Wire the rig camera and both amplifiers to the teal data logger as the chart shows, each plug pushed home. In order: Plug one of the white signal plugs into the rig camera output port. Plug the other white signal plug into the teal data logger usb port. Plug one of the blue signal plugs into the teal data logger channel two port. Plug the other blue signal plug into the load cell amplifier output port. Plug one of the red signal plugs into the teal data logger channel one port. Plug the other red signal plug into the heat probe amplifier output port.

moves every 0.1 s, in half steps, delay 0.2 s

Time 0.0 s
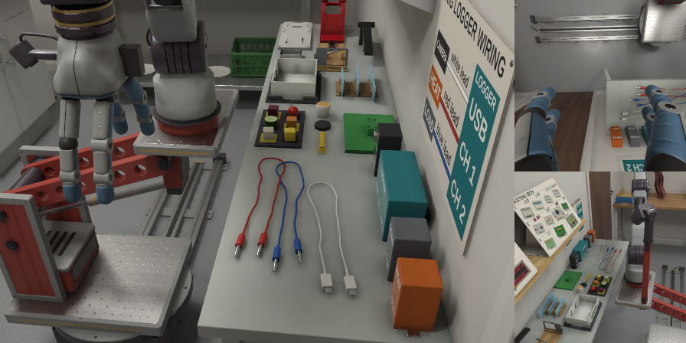C533 R456576377500600501512499599126t518426647i518574647m482574647r482426647e454518472

hold
B500495500
B500483500
B500467500
B500453500
B500446500
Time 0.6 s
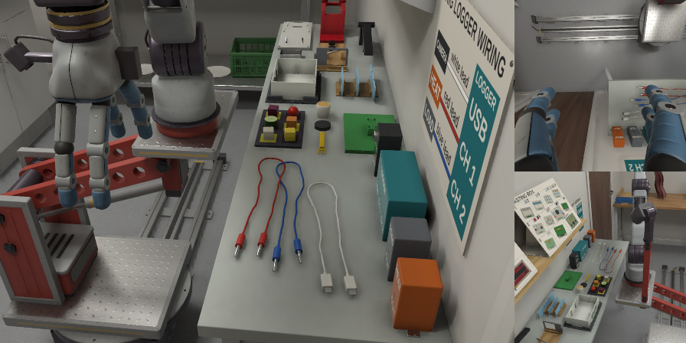C533 R455576371500600500512500599126t518426647i518574647m482574647r482426647e454517465

B500446500
B500453500
B500465500
B500482500
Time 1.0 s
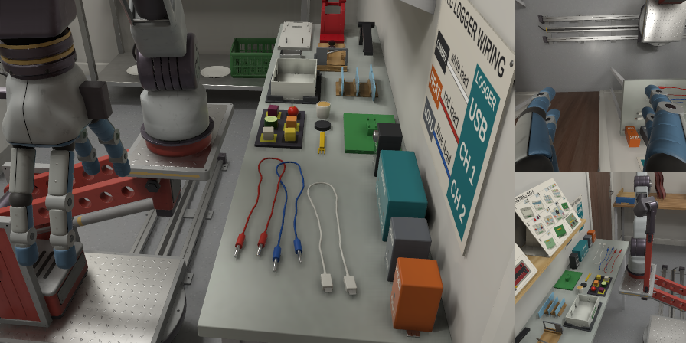C533 R452576348500600501512499599126t518426647i518574647m482574647r482426647e451518443

hold
hold
hold
hold
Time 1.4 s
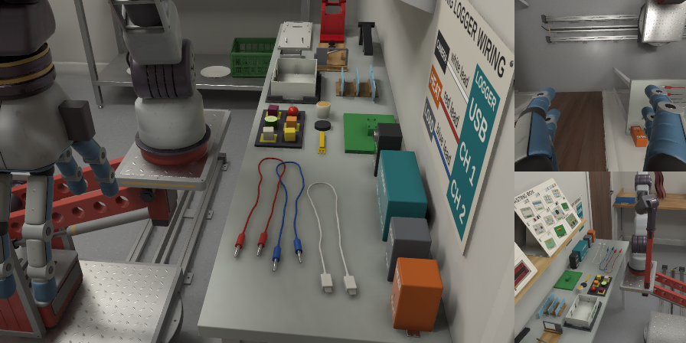C533 R452576344500600501512499599126t518426647i518574647m482574647r482426647e450518438

hold
R514500511500504500500t500502500i500498500m500498500r500502500
R533502527500510500500t500505500i500495500m500495500r500505500
R557506545500518500500t500509500i500492500m500492500r500508500
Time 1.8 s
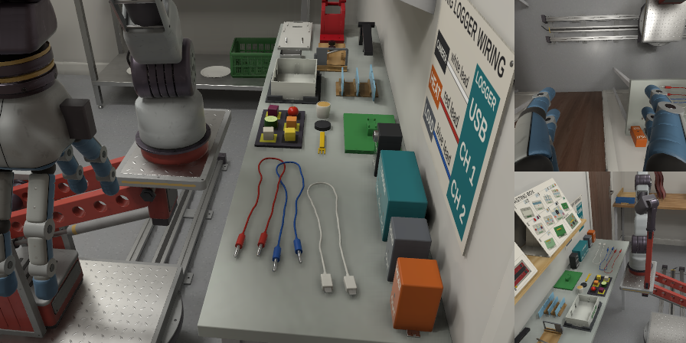C533 R453576345500600501514499599126t518427647i518573647m482573647r482427647e451517439

R576514561500526500500t500510500i500490500m500490500r500510500
R591520575502534501500t500510500i500489500m500489500r500511500
R601528581502542501500t500507500i500489500m500489500r500511500
R604534583500548500500t500506500i500489500m500489500r500511500
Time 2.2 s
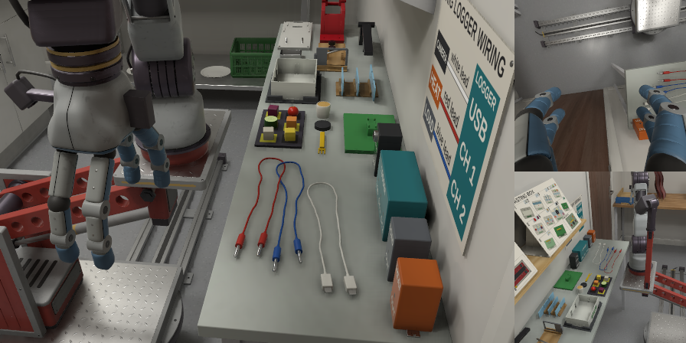C533 R468579357500600501532500595107t518438647i518562647m482562647r482438647e456509450

R603538582500552500500t500505500i500489500m500489500r500511500
R601542581502554501500t500506500i500489500m500489500r500511500
R599548580502554501500t500507500i500489500m500489500r500511500
R598552579503554499500t500508500i500489500m500489500r500511500
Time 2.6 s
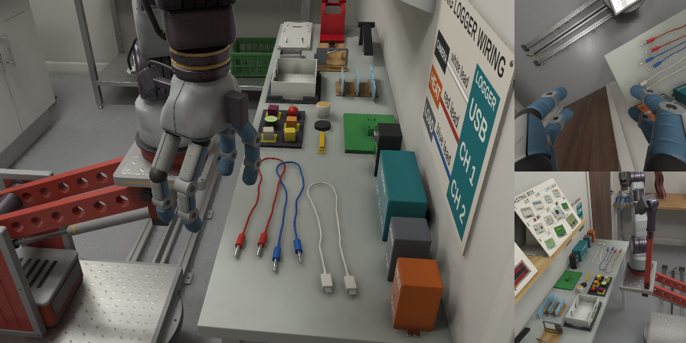C533 R490587374499600501564500577087t518446647i518549647m482549647r482451647e463504462

R596556578503556499500t500508500i500490500m500490500r500510500
R595562575503554499500t500509500i500495500m500495500r500505500
R593568574503552499500t500509500i500496500m500496500r500504500
R588576571501548498500t500509500
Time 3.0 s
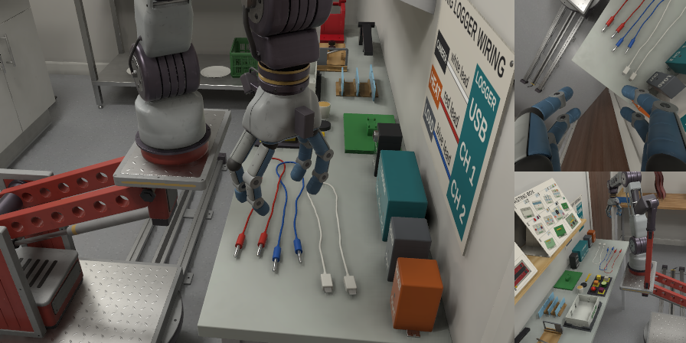C533 R511599391498600503589500545066t518455647i518538647m482538647r482462647e470503467

R582580565501544498500t500503500i500492499m500492499r500508499
R568580554503538499500t500511498i500480496m500480496r500520496
R553580543503530499500t500502500i500501500m500501500r500499500
R537572531501520498500
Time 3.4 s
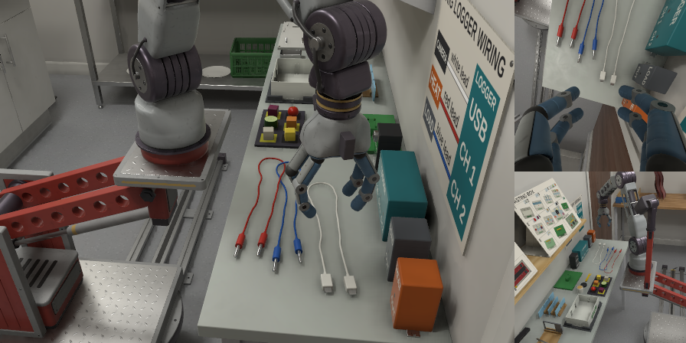C533 R529616404499600504599501514049t518464647i518530646m482530646r482470646e479506467

R524564519501512498500
R513548510t500498500i500505500m500505500r500495500
R504532505
R502516501498500499500
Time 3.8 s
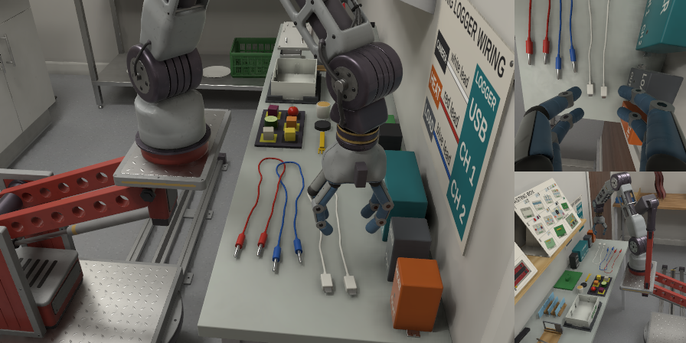C533 R535630409500600505600500503054t518465647i518535647m482535647r482465647e486509463

hold
hold
hold
hold
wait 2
